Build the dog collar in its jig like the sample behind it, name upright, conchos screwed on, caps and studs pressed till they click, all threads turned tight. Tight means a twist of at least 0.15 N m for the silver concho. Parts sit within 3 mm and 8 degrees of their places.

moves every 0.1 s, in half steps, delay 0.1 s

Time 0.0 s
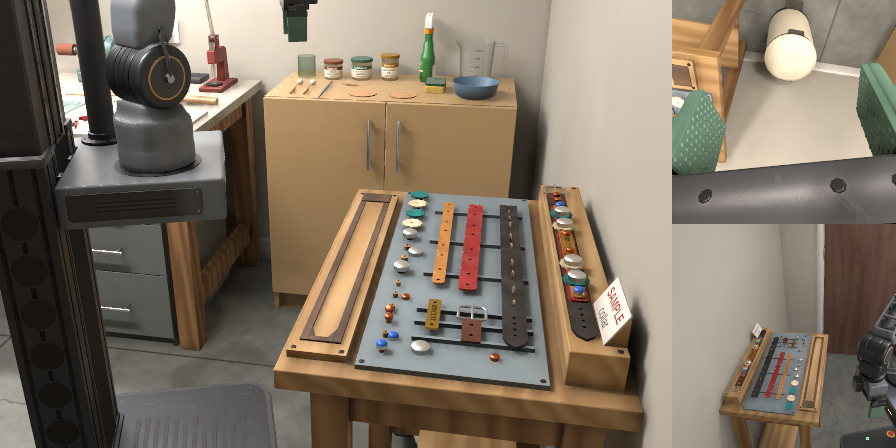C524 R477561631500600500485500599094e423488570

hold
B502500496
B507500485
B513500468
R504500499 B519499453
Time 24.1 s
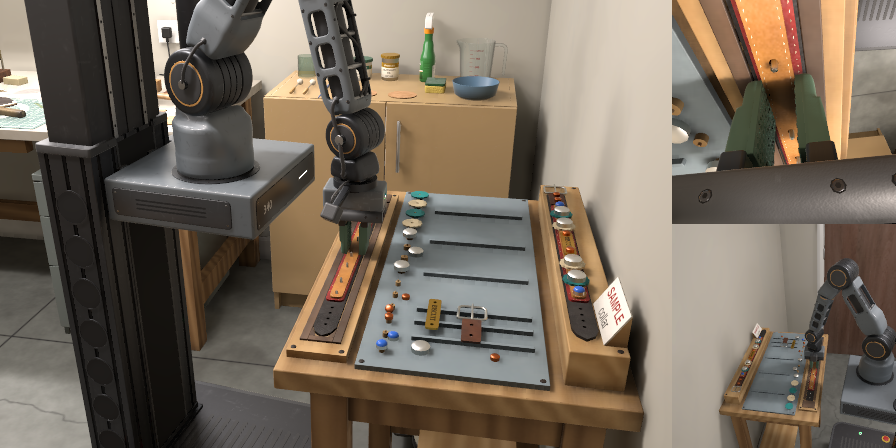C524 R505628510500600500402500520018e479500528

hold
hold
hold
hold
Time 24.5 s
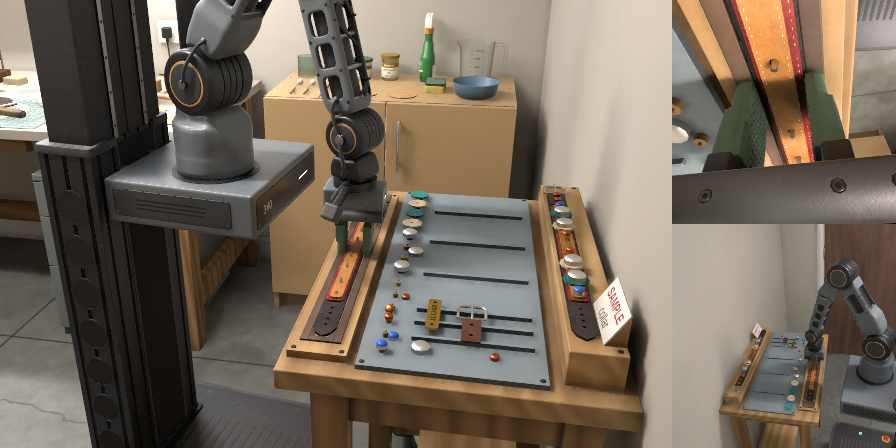C524 R505628510500600500402500520031e479500528

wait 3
R500486500
R503472495
R512466474
R526468447
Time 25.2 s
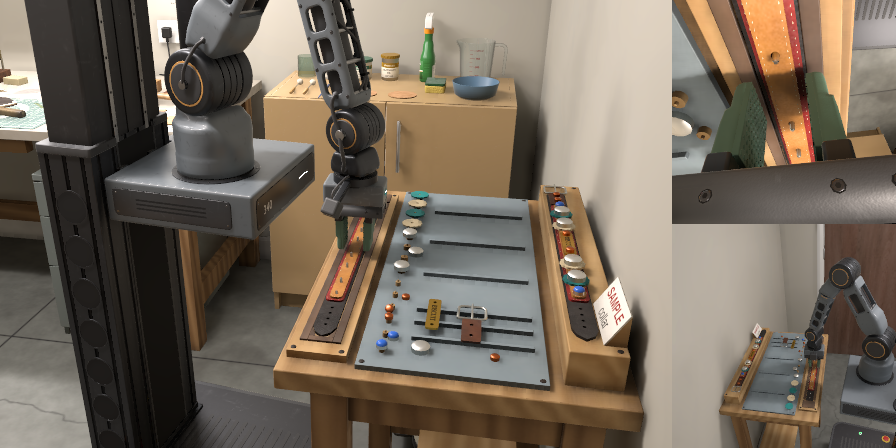C524 R506625510500600500402500520031e477498529

R539480425
R545494412
R548500406
R548500406
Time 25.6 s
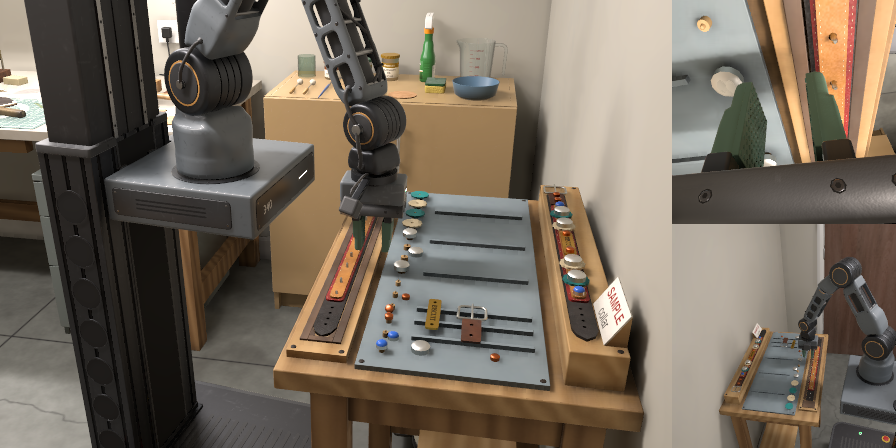C524 R513621495500600500402500520031e477500524

R548500406
R548502408
R545502412
R540504421
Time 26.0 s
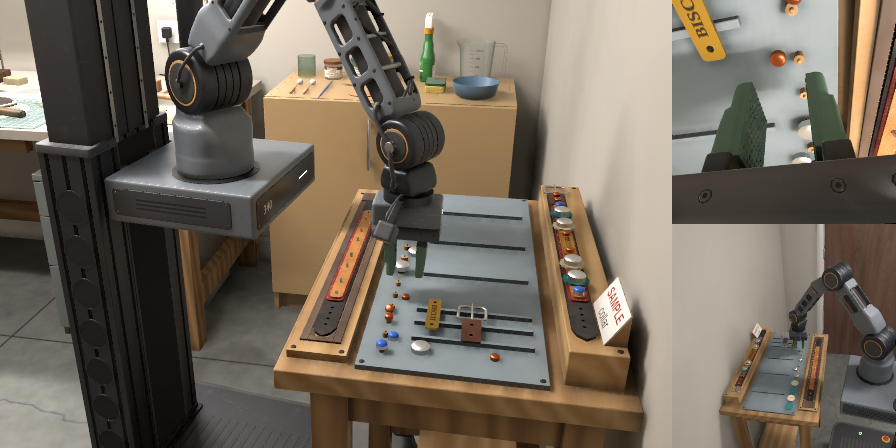C524 R524621475500600500402500521031e483509514

R531510441
R520516458
R511512480
hold
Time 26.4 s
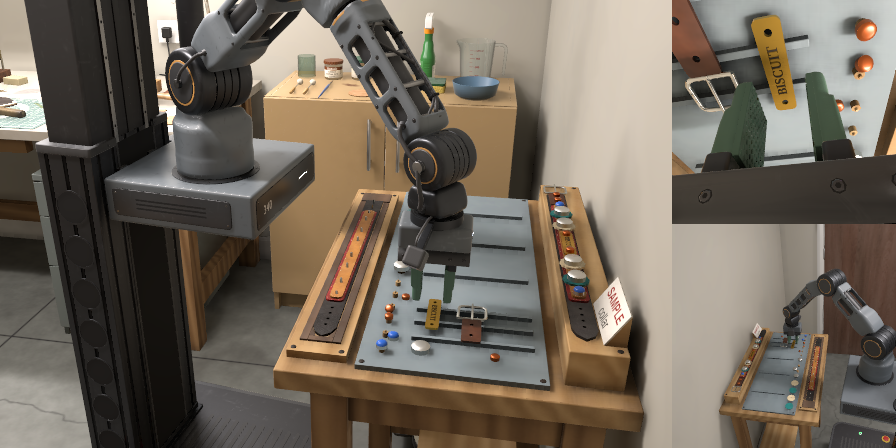C524 R531623461500600500402500520031e487518507

hold
hold
R500514500
R498526500
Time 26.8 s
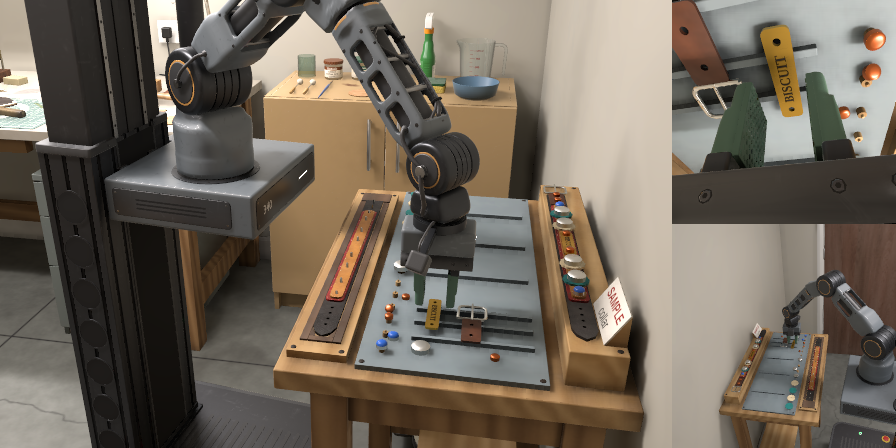C524 R531623460500600500402500521031e487518507

R498526500
R500520500
R500512502
R500506502
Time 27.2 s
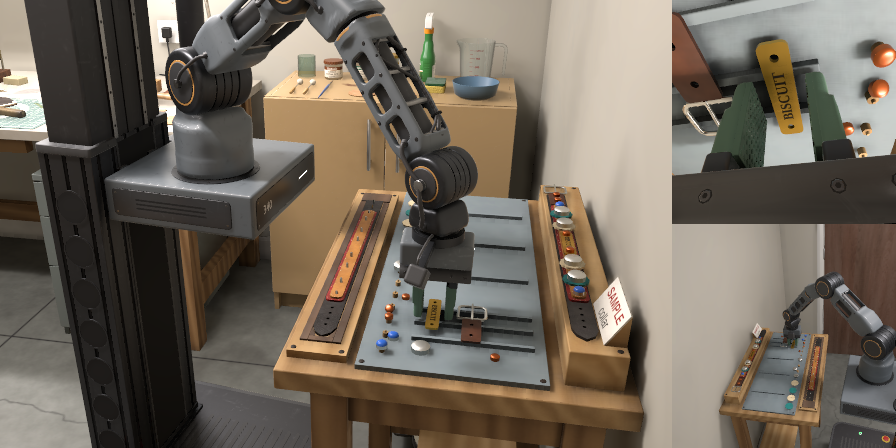C524 R531628460500600500402500521031e488521505

R500502500
hold
R500500500500500500477
hold
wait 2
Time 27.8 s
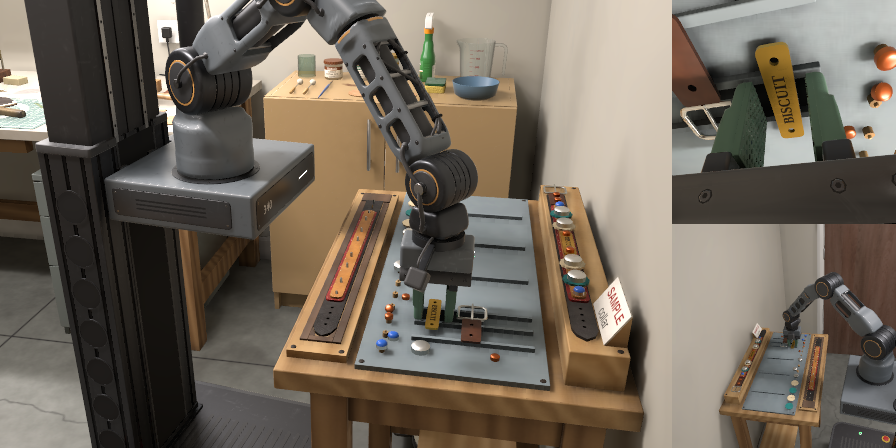C524 R531629460500600500402500521031e488521505

hold
hold
hold
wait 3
R500490500
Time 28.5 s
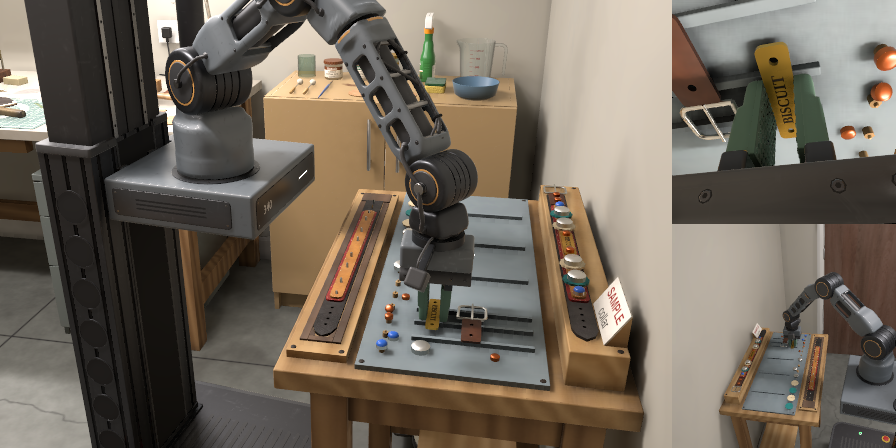C524 R531629460500600500402500521017e488521505

R499480504
R488468524
R475464548
R463474573
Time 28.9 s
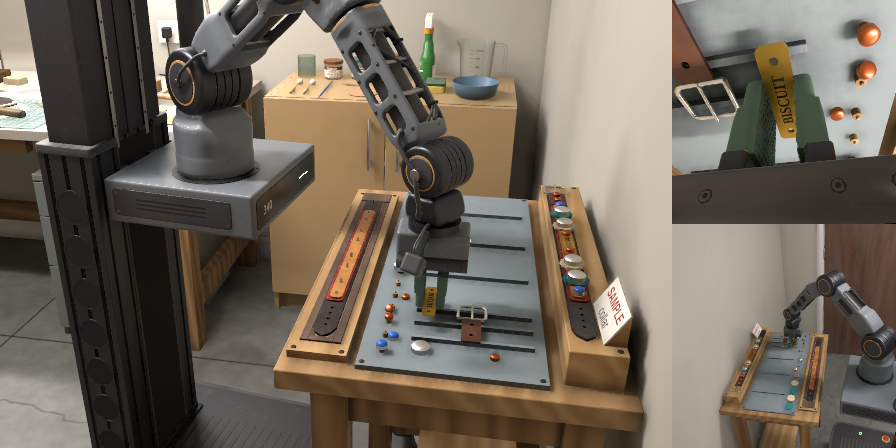C524 R530624464500600500402500521017e487518507

R453490588
R450500595
R452500594
R452500596
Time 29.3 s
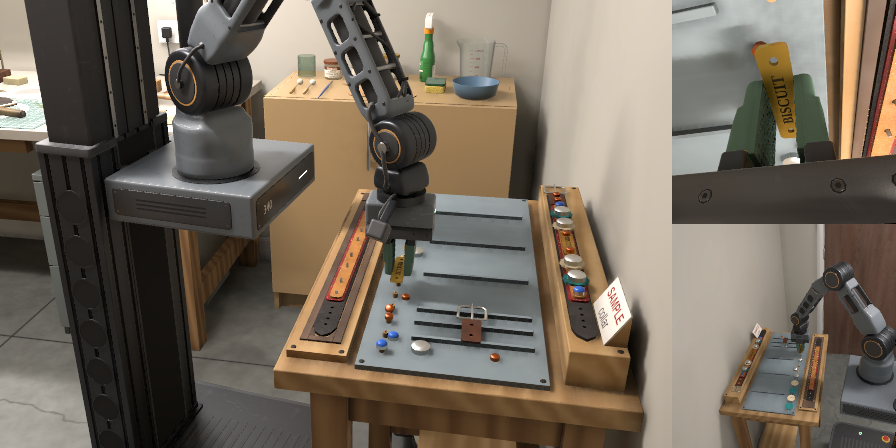C524 R519622483500600499402501521017e481506517

R452500594
R453500590
R458502579
R469508559
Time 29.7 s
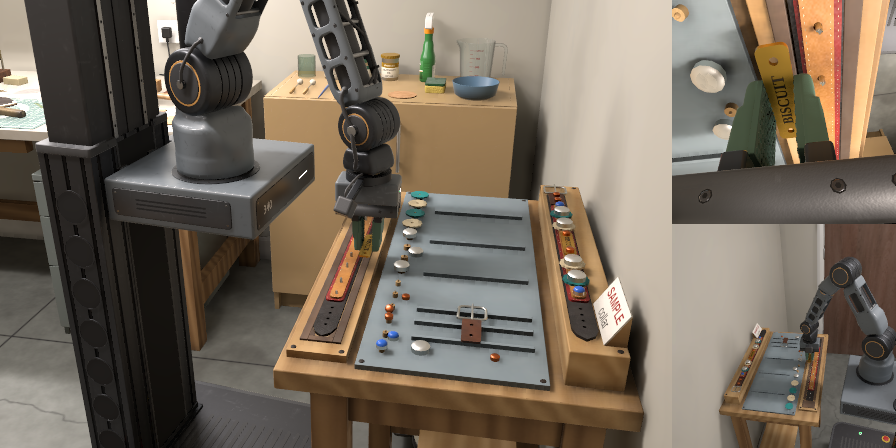C524 R509622503500600499402501521017e476499527

R480516540
R491512520
hold
hold
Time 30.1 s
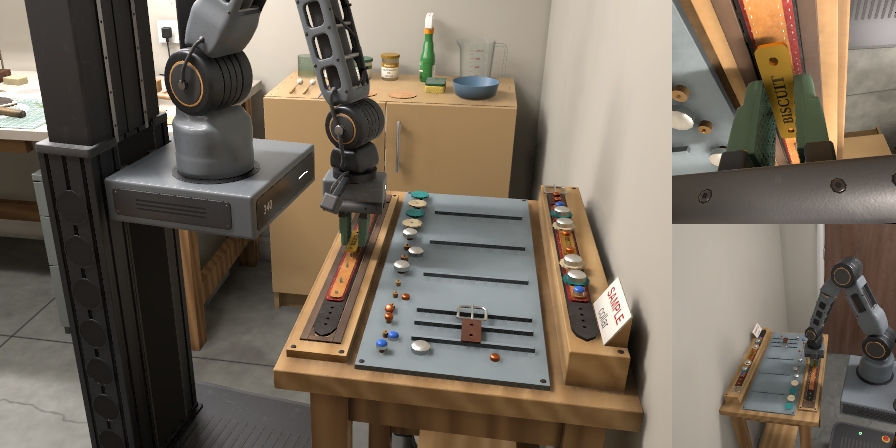C524 R505625511500600500402500521017e476497530

hold
R500500500
hold
R500504500
R500506502
R500508502
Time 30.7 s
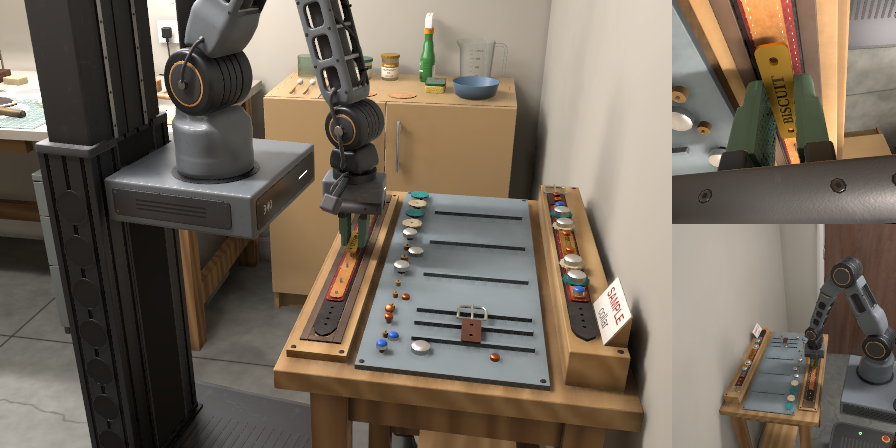C524 R505625511500600500402500521017e476498530

R500510500
R500512500
R500510500
hold
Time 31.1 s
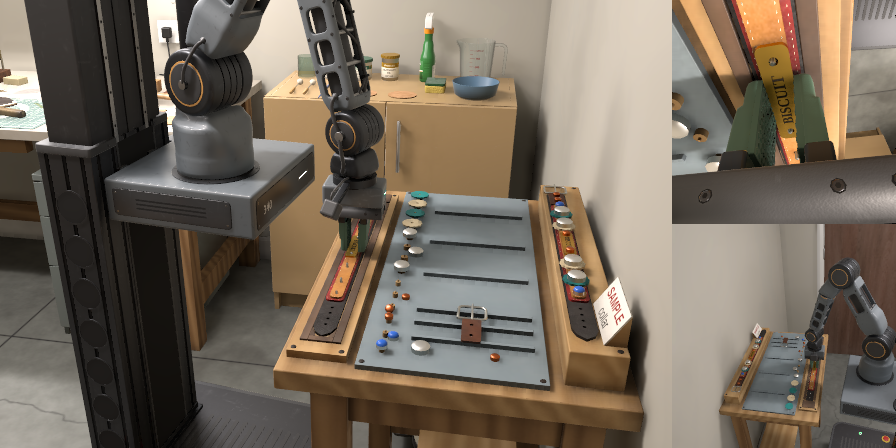C524 R505627511500600500402500521017e478499529

R500502500
hold
hold
R500500500
hold
hold
hold
R500500500500500500513
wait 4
